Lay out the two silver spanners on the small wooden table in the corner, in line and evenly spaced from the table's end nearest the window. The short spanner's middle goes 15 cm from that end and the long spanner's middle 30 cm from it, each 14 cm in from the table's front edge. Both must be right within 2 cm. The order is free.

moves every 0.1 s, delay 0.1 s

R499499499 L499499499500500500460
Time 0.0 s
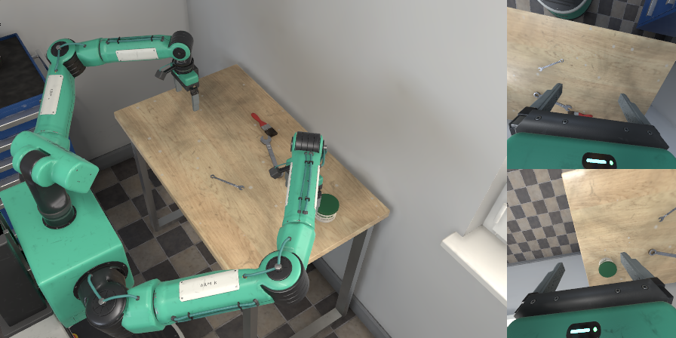C548 R539794487500600499445501584110e519750397 L448787591500600501445500584110e355745591

R502499493 L504502498500498500460
R506499485 L512507498500496500460
R511500474 L524514497500491500474
R515500465 L535521496500486500500
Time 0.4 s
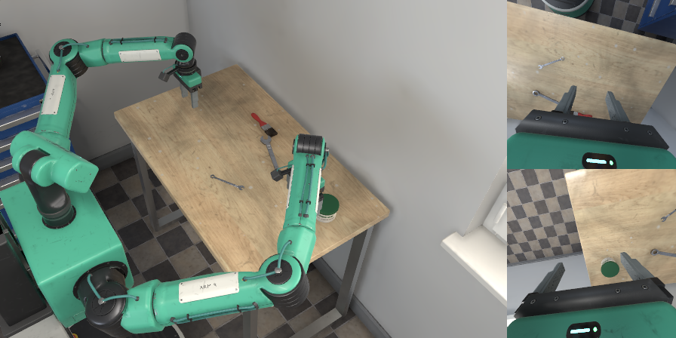C548 R541794482500600499445501584110e519751392 L453790591500600500440500580050e360745591

R515499465 L543528495500481500500
R511499474 L547532495501478500500e549503493
R505499486e499499491 L549533495501477500500
R501499494 L550533496500477500500
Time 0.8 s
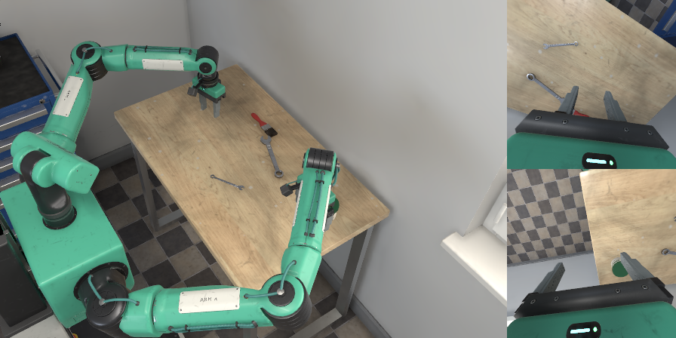C548 R546794471500600500445500584110e519752383 L472803589500600500419499559050e379747588

L550533496500477499500
L549533496501477499500
L550533495501477499500
L550533495501477499500e556521475
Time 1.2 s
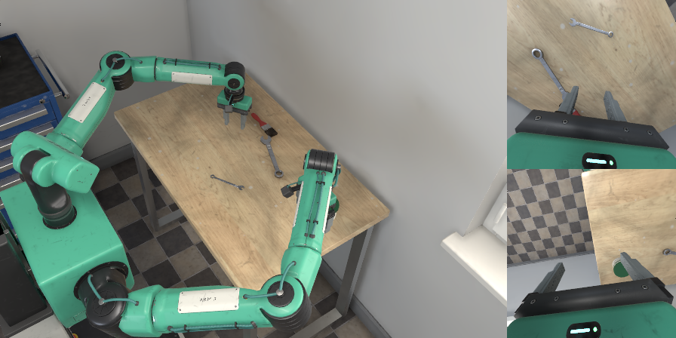C548 R546794471500600499445501584110e519752383 L493817588499600500404499529050e401754582

L549533496501478499500e558524470
L549534496501477499500
L544534496500478499500
L538535497500479499500
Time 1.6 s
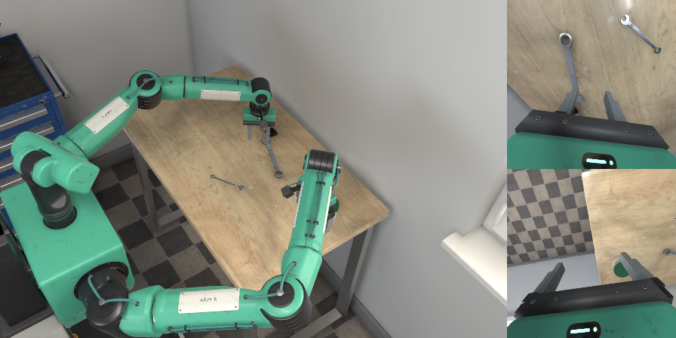C548 R546794471500600499445501584110e519752383 L514832586499600500400499497050e423765568

L527533498501482499500
L516530498501487499500
L506523499501493499500
L500517500501497499500
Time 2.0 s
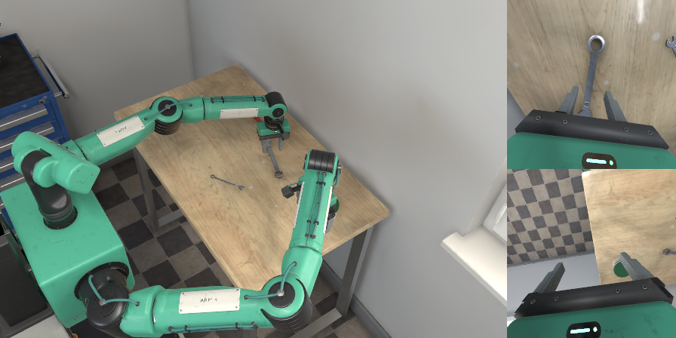C548 R546794471500600499445500584110e519752383 L523845585500600500403500477050e434777557

L498509501
L498503500500500500500
hold
hold
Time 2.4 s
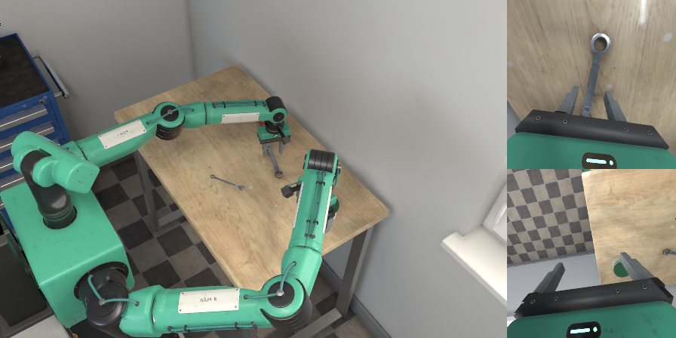C548 R546794471500600499445500584110e519752383 L523848585500600500403500477050e435779555

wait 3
R498498500
R497498500
hold
hold
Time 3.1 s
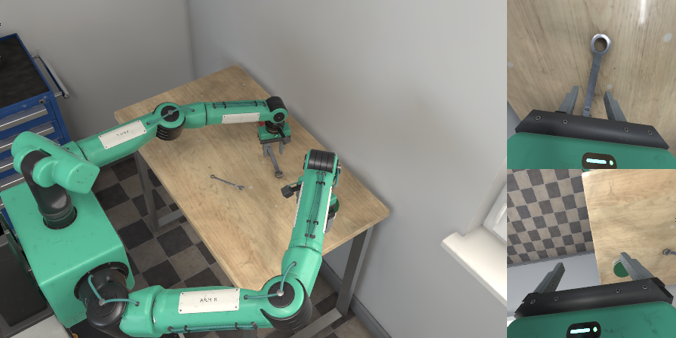C548 R545794471500600499445500584110e519751383 L523847585500600500403500477050e435779555

hold
L497500499
L497502500
L497504500
L498505500
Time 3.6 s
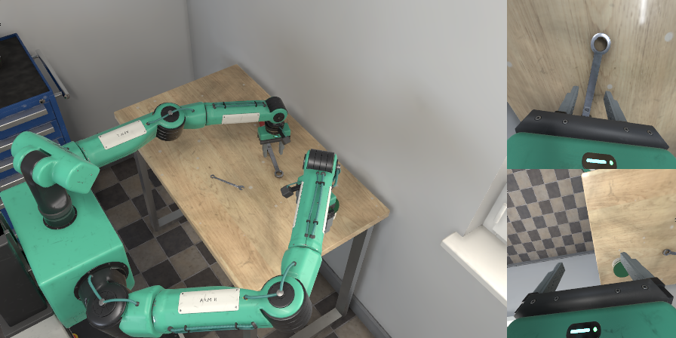C548 R545794471500600499445500584110e519751383 L523849586500600500403500476050e435780555

L498505499
L497505499500501499500
L496505500
L496505500
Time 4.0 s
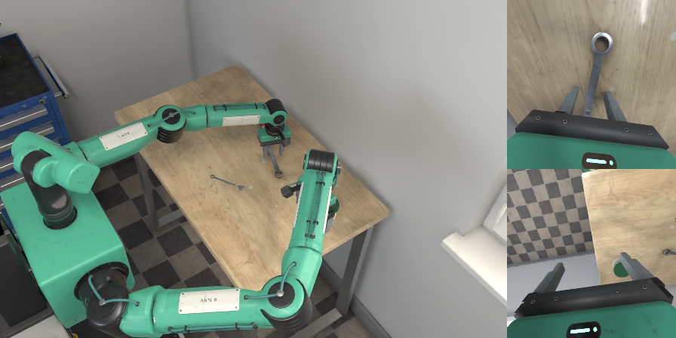C548 R545794471500600499445500584110e519751383 L523851586501600500403501477050e435782555

L497504498
L498503498
L498502499
L497502499
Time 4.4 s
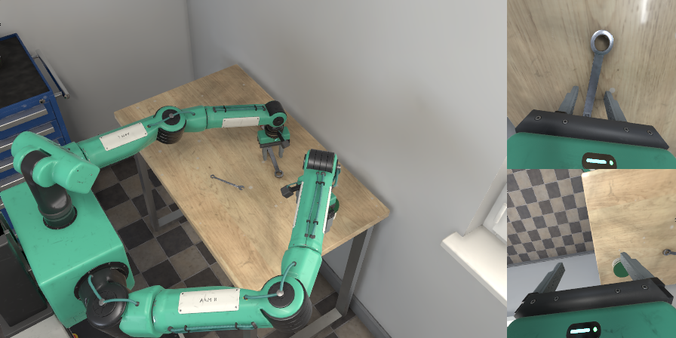C548 R545794471500600499445500584110e519751383 L523853586501600500403501477050e435783554

L497502500
L497499499
hold
hold
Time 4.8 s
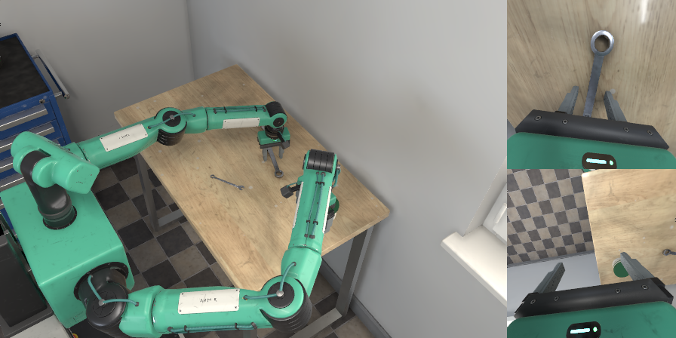C548 R545794471500600499445500584110e519751383 L523853586500600500403500477050e435783554

hold
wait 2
L497499500500500500460
L497499500500500500460
L497499499500500500460
